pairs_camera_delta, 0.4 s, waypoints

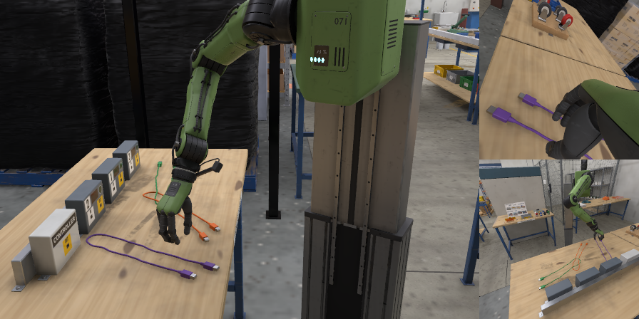R -152 193 1152, 10 93 35, -56 35 -76, 32, tips 15 23 124, 24 70 125, 6 70 125, -10 40 66. Base. Camera 645, -2 -94 -35

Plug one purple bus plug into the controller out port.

position x=+0 y=+0 z=+0 rotation rx=-0.1 ry=+0.0 rz=+0.2 grip=+1 thumb thumb_x=+0 thumb_y=+0 thumb_z=+0 index index_x=+0 index_y=+0 index_z=+0 middle middle_x=+0 middle_y=+0 middle_z=+0 ring ring_x=+0 ring_y=+0 ring_z=+0 | base forward=+9 left=+1 turn_left=+7.2
